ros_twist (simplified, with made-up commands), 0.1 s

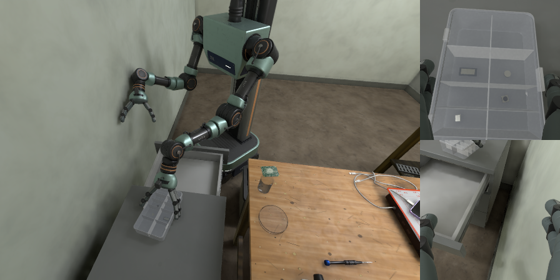R 629 -23 737, 46 72 -52, 88 -45 16, 126, tips 0 -75 146, 12 74 147, -12 74 147. L 752 409 634, 55 38 -74, 58 -82 0, 126, tips 0 75 146, 12 -74 147, -12 -74 147. Camera 825 785 1349, -45 -55 -70, -79 61 3

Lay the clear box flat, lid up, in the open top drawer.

right_twist: {linear: {x: 0.000, y: 0.000, z: 0.000}, angular: {x: 0.00, y: 0.00, z: 0.00}}
right_gripper: {position: 0.126}
right_thumb: {thumb_x: 0.000, thumb_y: 0.000, thumb_z: 0.000}
right_index: {index_x: 0.000, index_y: 0.000, index_z: 0.000}
right_middle: {middle_x: 0.000, middle_y: 0.000, middle_z: 0.000}
left_twist: {linear: {x: 0.000, y: 0.000, z: 0.000}, angular: {x: 0.00, y: 0.00, z: 0.00}}
left_gripper: {position: 0.126}
left_thumb: {thumb_x: 0.000, thumb_y: -0.024, thumb_z: 0.000}
left_index: {index_x: 0.000, index_y: 0.016, index_z: 0.002}
left_middle: {middle_x: 0.000, middle_y: 0.016, middle_z: 0.002}
